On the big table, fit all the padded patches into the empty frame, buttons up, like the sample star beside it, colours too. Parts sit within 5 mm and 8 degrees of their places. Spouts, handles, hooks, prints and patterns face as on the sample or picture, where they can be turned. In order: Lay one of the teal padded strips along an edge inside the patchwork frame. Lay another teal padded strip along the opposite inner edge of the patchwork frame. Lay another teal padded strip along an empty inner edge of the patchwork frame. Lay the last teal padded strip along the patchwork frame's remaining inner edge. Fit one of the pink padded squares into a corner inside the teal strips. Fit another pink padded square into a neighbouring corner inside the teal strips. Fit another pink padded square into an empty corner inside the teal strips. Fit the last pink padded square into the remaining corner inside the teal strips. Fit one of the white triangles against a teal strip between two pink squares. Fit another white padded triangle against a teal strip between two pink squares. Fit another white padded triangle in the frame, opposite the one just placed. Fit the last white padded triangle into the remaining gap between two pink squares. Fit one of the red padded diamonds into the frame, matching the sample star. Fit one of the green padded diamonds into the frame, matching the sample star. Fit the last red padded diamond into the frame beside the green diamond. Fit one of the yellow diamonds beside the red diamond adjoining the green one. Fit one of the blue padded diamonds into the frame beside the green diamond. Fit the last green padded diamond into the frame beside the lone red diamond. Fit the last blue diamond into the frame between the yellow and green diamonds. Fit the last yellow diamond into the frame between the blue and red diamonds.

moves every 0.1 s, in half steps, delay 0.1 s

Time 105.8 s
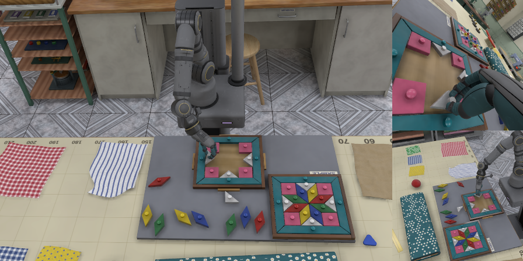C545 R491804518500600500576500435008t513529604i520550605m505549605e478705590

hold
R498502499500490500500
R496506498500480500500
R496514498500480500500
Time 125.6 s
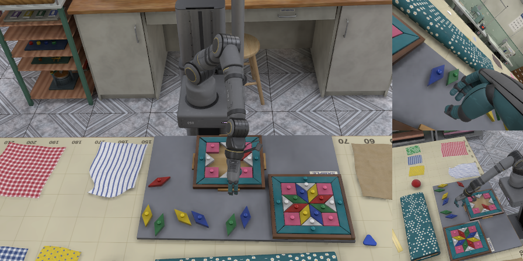C545 R512799471501600499473500404018t512524605i520554605m505555605e511720568

R479512389500490500500
R482516406500490500500
R488524434
R493532461
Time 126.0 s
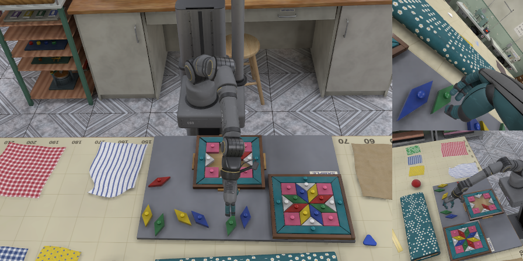C545 R509801451500600500478500402018t512524605i520554605m505555605e505734553

R497528483500498500500
hold
R498504499
hold
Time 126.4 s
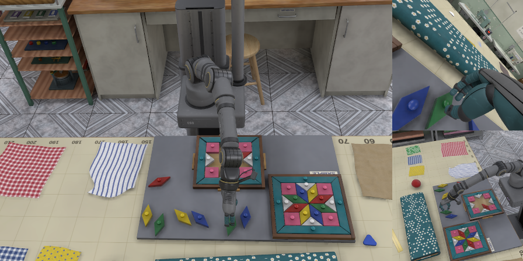C545 R508805446500600500480500402018t512524605i520554605m505555605e503740549

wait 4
R499498502
hold
hold
hold
R497508501
R497516501
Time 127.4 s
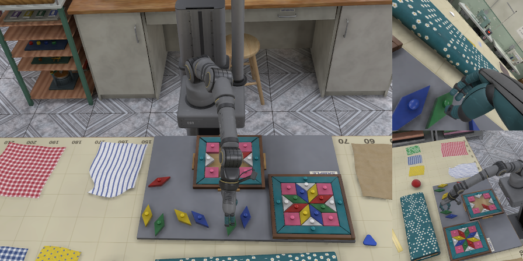C545 R508805446500600500480500402018t512524605i520554605m505555605e503740549

R497522501
R500522500
hold
R499508502
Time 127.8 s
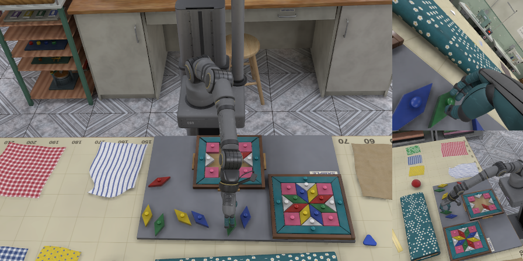C545 R508809447500600500480500402018t512524605i520554605m505555605e503741548

hold
Rt500503500i500497500m501497500
Rt500505500i500495500m501495500
Ri500495500
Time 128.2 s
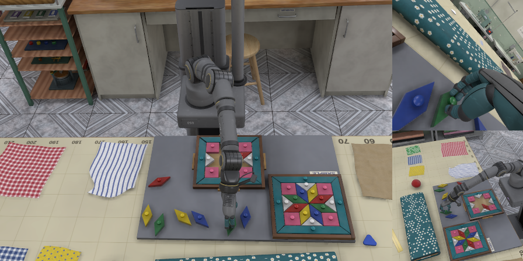C545 R508810447500600500480500402016t513525605i520553605m505554605e504741548

Rt500505500i500494500m500495500
Rt500505500i500494500m500494500
Rt500501500i500498500m500499500
Rt500504499i499498499m499499499
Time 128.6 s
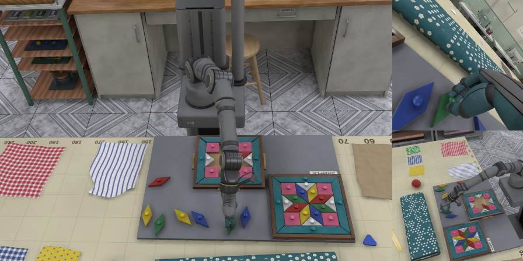C545 R508809447500600500480500402008t513528605i521549606m506549606e504741548

hold
R498498499
R498484499m500499499
R497468501500498500500
R496452512498488499500
R495450529500476500500
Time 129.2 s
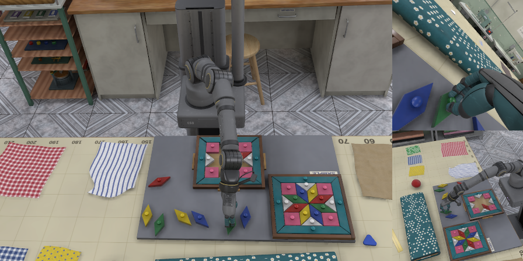C545 R508808447500600500480500402008t512529605i520549606m505549605e503741549

R491456554500464500500
R490466575500456500500
R488478592500452500500
R490486598500450500500
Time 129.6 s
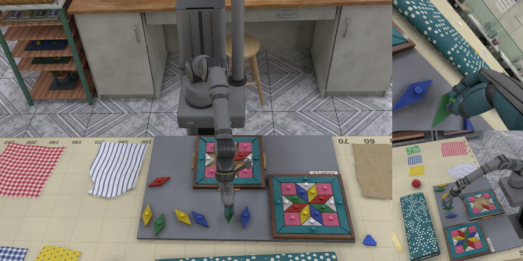C545 R507800454500600500498500400008t512529605i520549606m505550605e498729554

R489492599500450500500
R489494599500450500500
R487494598502450501500
R487496598502450501500
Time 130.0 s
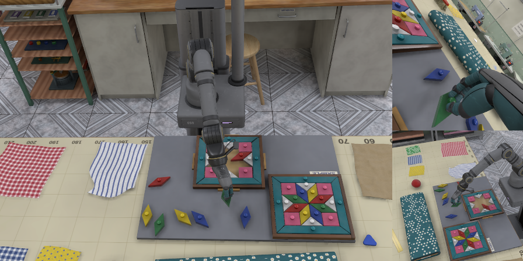C545 R505799470500600499526499403008t512529605i520549606m505550605e486717565

R487498598502450501500
R487500598501448498500
R488500597501448498500
R488502597501450498500e471482550
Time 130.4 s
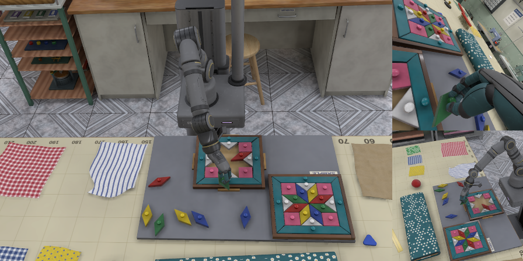C545 R503798487499600499553500415008t512529605i520549606m505550605e476711574

R488504597503450499500
R487504598503450499500
R488506597503450499500
R488506597503450499500
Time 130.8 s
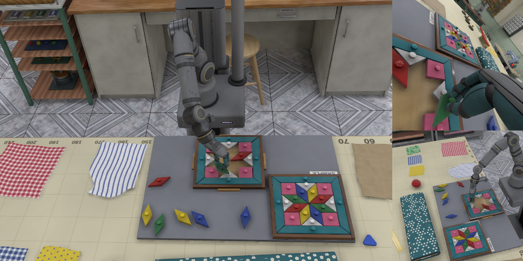C545 R501799503499600499575500434008t512529605i520549606m505550605e472708583

R489508586503452499500
R491510573501454498500
R493520550501466498500
R496530531501478498500
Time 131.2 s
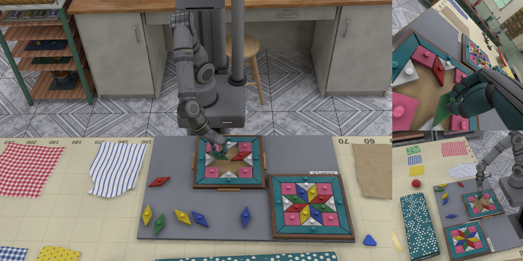C545 R500800518499600499590500457008t512529605i520549606m505550605e473705589

R497526514503490499500
hold
hold
hold
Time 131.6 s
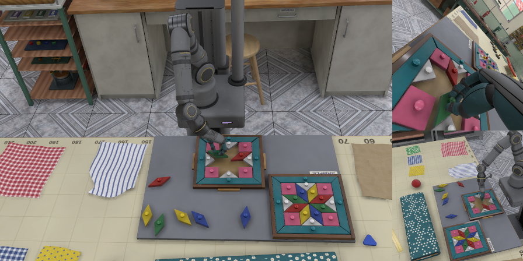C545 R499804522500600500594500466008t512529605i520549606m505550605e471706587

hold
hold
R499500497
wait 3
R498500499
R499504502
R499510502
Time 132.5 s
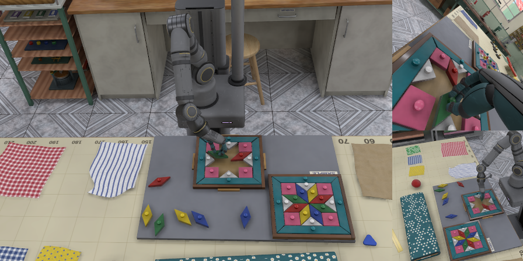C545 R499805522500600500594500466008t512529605i520549606m505550605e471706587

R499518502
R498518499
R496516500
R493510501
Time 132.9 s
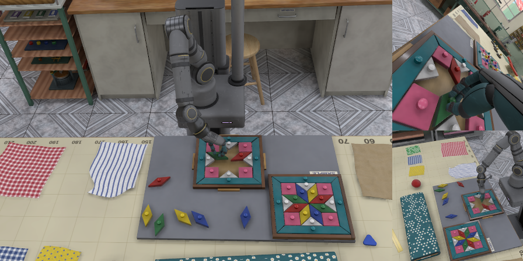C545 R499807522500600500594500466008t512529605i520549606m505550605e469707586

R493506501
hold
hold
R498502499
hold
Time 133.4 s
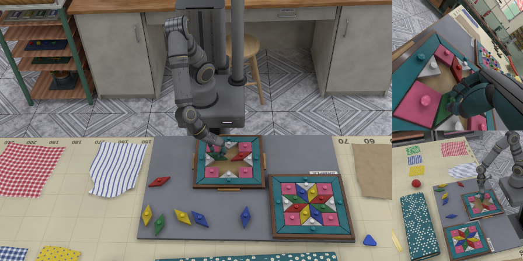C545 R498808523500600500594500466008t512529605i520549606m505550605e468708585

hold
R498502499500502500500t500502499i500499499m500499500
Rt500501500i500500501m500499500
Rt500499500i500501500m500501500
R500500500t500498500i500502500m500502500
R500500500t500497500i500503500m500503500
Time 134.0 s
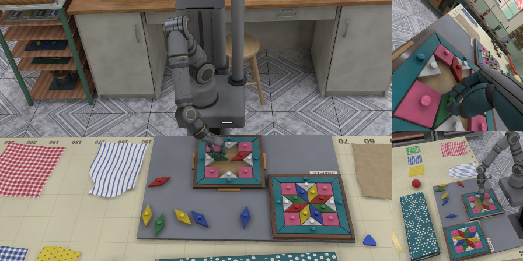C545 R498808523500600500594500466010t512528605i520550606m505550605e468708585

R500496500t500496500i500504500m500503500
R500482500t501495500i500506500m500504500
R496468498t501497500i500504500m500502500
R486464493500504500500i500502500
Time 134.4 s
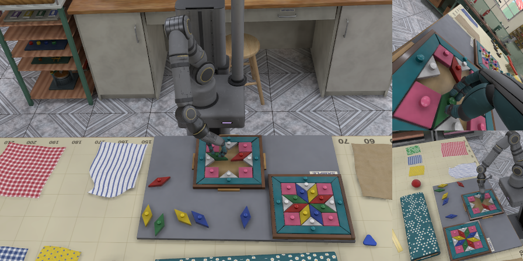C545 R498807523500600500594500465018t512524605i520555606m505554605e469707586

R470470485500510500500i500499500
R443476470500518500500t500501500
R418478458500522500500
R400480450500524500500
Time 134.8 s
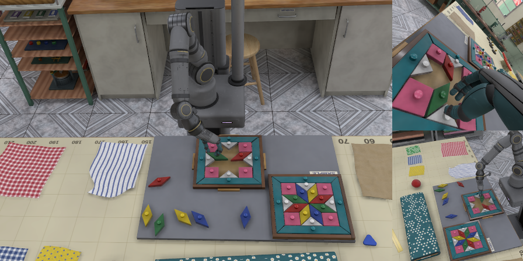C545 R493802520500600500591500460019t513524605i520555606m505555605e471706589

R392486447500524500500
R392492447500524500500
R392498447500524500500
R392500447500524500500
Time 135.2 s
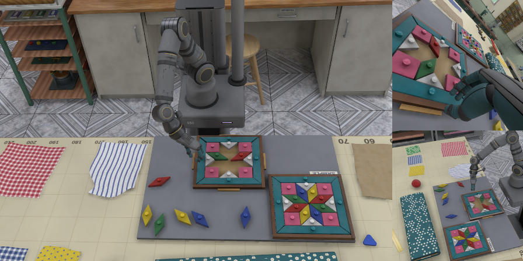C545 R475800511500600500585500447018t513524605i520554606m505555605e465708586

R392502447500524500500
R393504445499524502500
R397508447499524502500
R406510451499522502500
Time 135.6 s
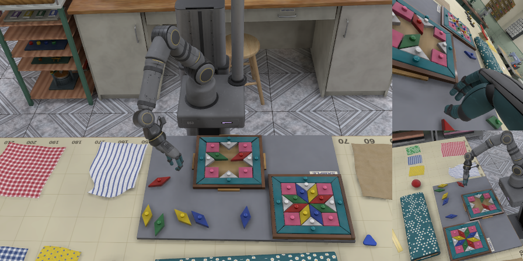C545 R457800502500600500577500436018t513524605i520554606m505555605e457713581

R419514460500522500500
R443524472500516500500
R466532483500510500500
R484526492
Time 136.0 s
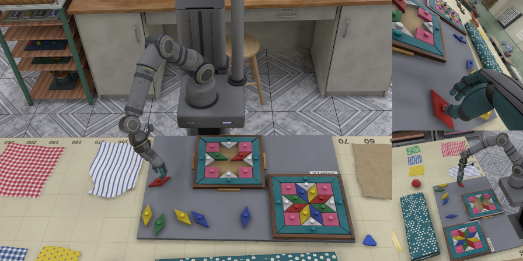C545 R444803496500600500569500428018t513524605i520554606m505555605e451719577

R496514496497502501500
hold
hold
hold
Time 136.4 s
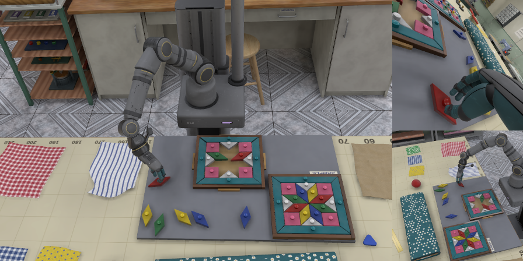C545 R443806495500600499568500427018t513524605i520554606m505555605e449721576

R502506501
R504514502
R504520502
R502522501
R500516500502500501500
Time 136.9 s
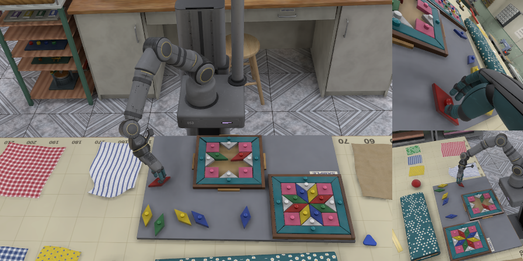C545 R443807495500600499568499427018t513524605i520554606m505555605e449721575

hold
hold
Rt500504500i500496500m500497500
Rt500506500i500493500m500495500
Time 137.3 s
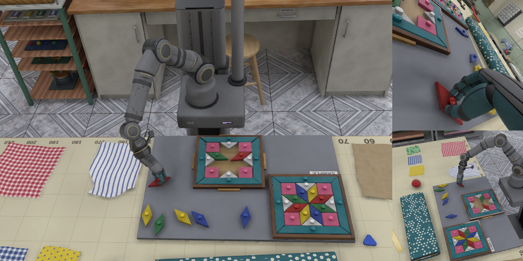C545 R443809495500600500568500427018t513524605i520554606m505555605e448722575

Rm500495500
Rt500506500i500493500m500494500
Rt500501499i500497499m500494499
Rt500503499i499496499m500499499
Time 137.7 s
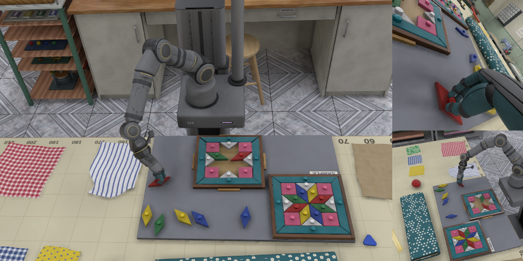C545 R444809495500600500568500427008t513528605i521549607m505549606e448722575

Rt500506498i499496498m500499499
hold
R498498499
R498484499
R503468499
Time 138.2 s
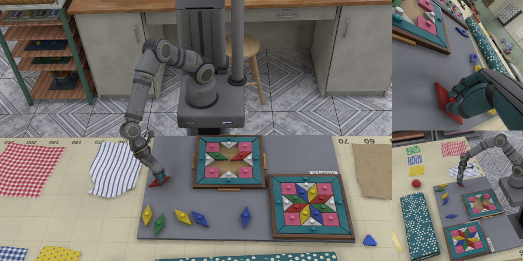C545 R443809495500600500568500427007t512528605i521548606m505549605e448722575

R516454503500502500500
R537450511500504500500
R569456523
R598466533500506500500
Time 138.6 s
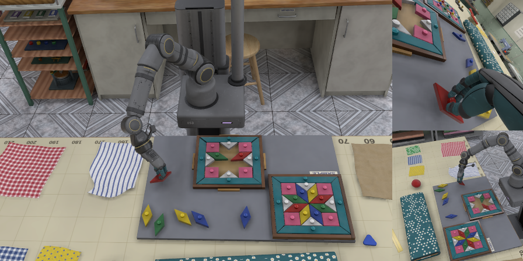C545 R447802496500600500567500426007t512529605i521548606m505549605e451719577

R617478538501506498500
R625488541501508498500
R625494541
R625500541500506500500
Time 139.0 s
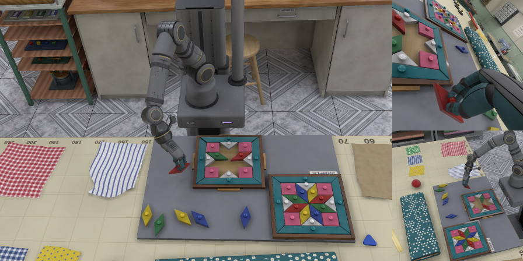C545 R466798503500600500564500423007t512529605i521548606m505549605e462710584

R625504541500506500500t502505499m500498499
R623506540500506500500
R611510537500506500500
R596514532501506498500
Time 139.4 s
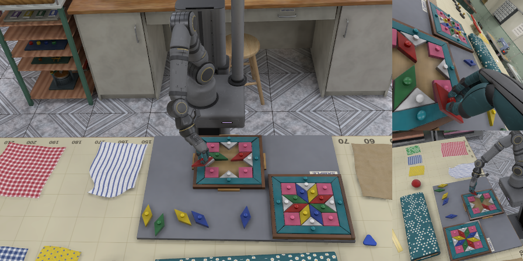C545 R487799509499600500561500421007t513529605i521548606m505549605e473705590

R565524521
R539530512
R515526505
R505514503500500500500
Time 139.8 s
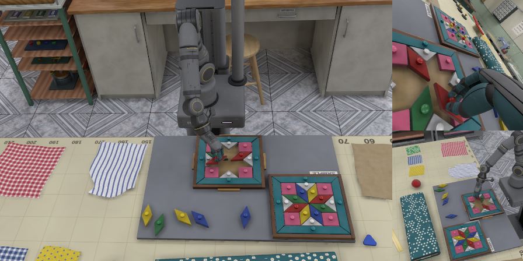C545 R498803513500600500559500420007t513529605i521548606m505549605e478704591

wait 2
R498500499
hold
R498502499500504500500
R499504497500510500500
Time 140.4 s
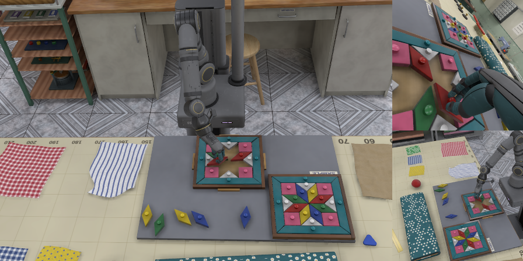C545 R499804513500600500559500420007t513529605i521548606m505549605e477705590

R499508497500514500500
R498514499
R498518499
R496520498
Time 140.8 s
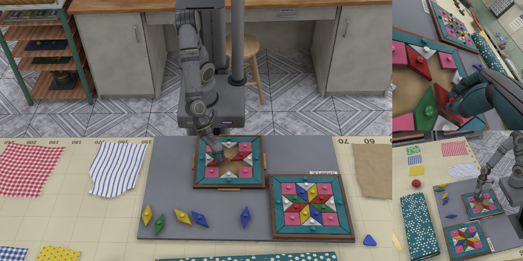C545 R499806513500600500555500416007t513529605i521548606m505549605e477705590

R496514498
R496508498
hold
hold
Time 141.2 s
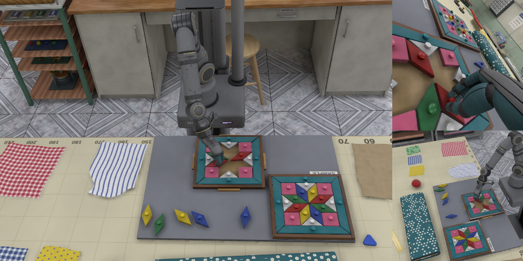C545 R498808513500600500554500416007t513529605i521548606m505549605e474705588

R500502500t501504499i499497499
Rt500501500i500499500m500499500
Rt500499500i500501500m500501500
Rt500498500i500502500m500502500
R498500499t500498500i500502500m500502500
R499496497t500498500i500503500m500503500
R499482497t500495500i500507500m500505500
R497468496500502500500i499505500m500504500
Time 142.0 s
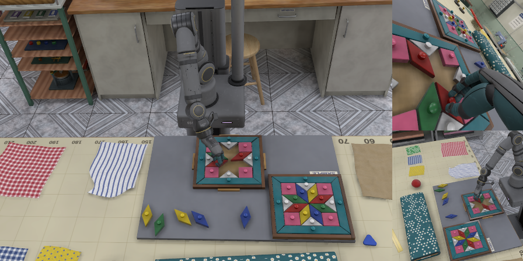C545 R498808513500600500554500416011t513527605i521550606m505551605e474706588

R486464488500508500500t500498500
R469470476500514500500
R443476452500520500500
R419478429500524500500
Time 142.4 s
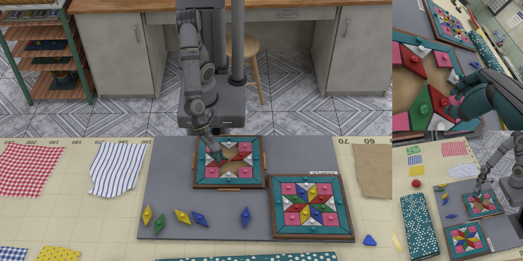C545 R496803512500600500551500414019t513523605i520555606m506555605e478704591

R402482414500528500500
R396486408500530500500
R394492408500530500500
R395494410500530500500
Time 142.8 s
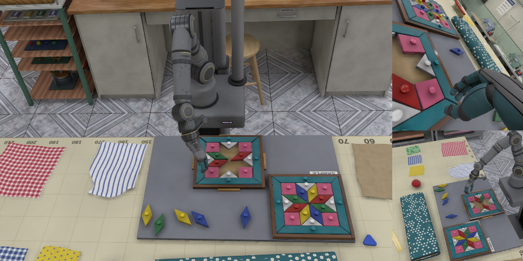C545 R482800499500600500538500407019t513524605i520555606m506555605e473707585

R395498410499530502500
R395500410499530502500
R396502408499528502500
R396504408497528501500
